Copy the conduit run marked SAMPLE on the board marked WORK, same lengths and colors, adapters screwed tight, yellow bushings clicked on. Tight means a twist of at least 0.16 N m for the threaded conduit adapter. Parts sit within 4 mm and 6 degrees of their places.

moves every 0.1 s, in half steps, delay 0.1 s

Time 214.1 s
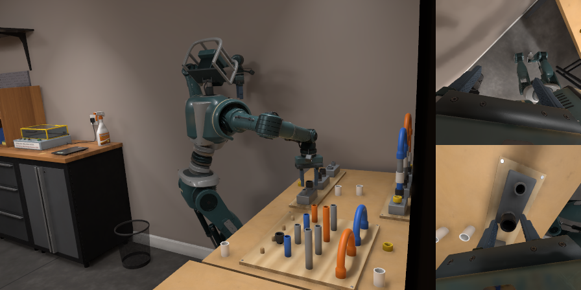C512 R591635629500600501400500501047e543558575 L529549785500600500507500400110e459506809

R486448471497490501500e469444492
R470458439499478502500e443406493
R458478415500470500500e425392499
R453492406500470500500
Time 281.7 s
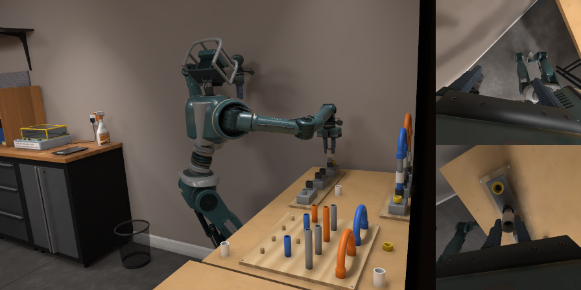C512 R633618700501600500575499433027e589574639 L529549785500600500507500400110e459506809

hold
R502502501500500500500
hold
R500502500
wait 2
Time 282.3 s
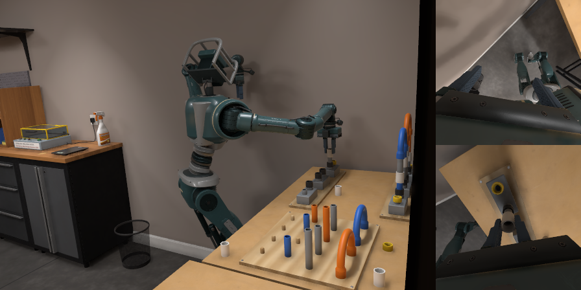C512 R633618700501600500575499433027e589574639 L529549786500600500507500400110e459506809

hold
R500500500
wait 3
R500500500500500500520
hold
hold
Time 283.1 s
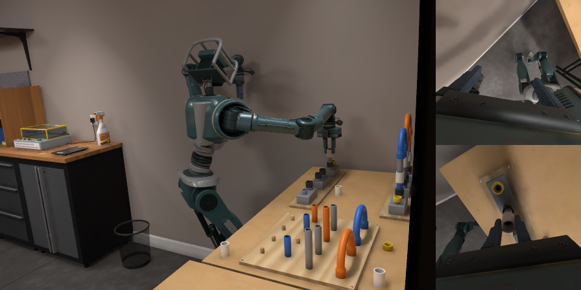C512 R633618700501600500575499433029e589574639 L529549786500600500507500400110e459506809

hold
hold
R500490500
R500476500499498502500
